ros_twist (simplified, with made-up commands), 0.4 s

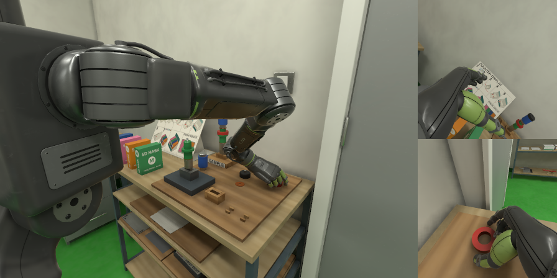R 576 -399 830, 57 -22 -79, -36 -93 1, 46, tips 15 5 124, 15 89 125, 6 43 74, -10 40 66, -21 39 59. L 430 298 1220, 53 -81 -25, -84 -54 -3, 96, tips 15 12 123, 21 -106 124, 4 -106 125, -13 -107 122, -28 -104 102. Base. Camera -175 -440 1213, 88 38 -29, 39 -92 -1

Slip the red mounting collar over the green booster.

right_twist: {linear: {x: -0.001, y: 0.000, z: -0.009}, angular: {x: 0.00, y: 0.00, z: 0.00}}
right_gripper: {position: 0.042}
right_thumb: {thumb_x: -0.001, thumb_y: 0.000, thumb_z: 0.000}
right_index: {index_x: -0.001, index_y: -0.004, index_z: 0.000}
right_middle: {middle_x: 0.000, middle_y: 0.000, middle_z: 0.003}
right_ring: {ring_x: -0.002, ring_y: 0.000, ring_z: 0.000}
right_little: {little_x: -0.001, little_y: 0.001, little_z: 0.002}
left_twist: {linear: {x: 0.000, y: 0.000, z: 0.000}, angular: {x: 0.00, y: 0.00, z: 0.00}}
left_gripper: {position: 0.096}
left_thumb: {thumb_x: 0.000, thumb_y: 0.000, thumb_z: 0.000}
left_index: {index_x: 0.000, index_y: 0.000, index_z: 0.000}
left_middle: {middle_x: 0.000, middle_y: 0.000, middle_z: 0.000}
left_ring: {ring_x: 0.000, ring_y: 0.000, ring_z: 0.000}
left_little: {little_x: 0.000, little_y: 0.000, little_z: 0.000}
cmd_vel: {linear: {x: 0.000, y: 0.000}, angular: {z: 0.000}}
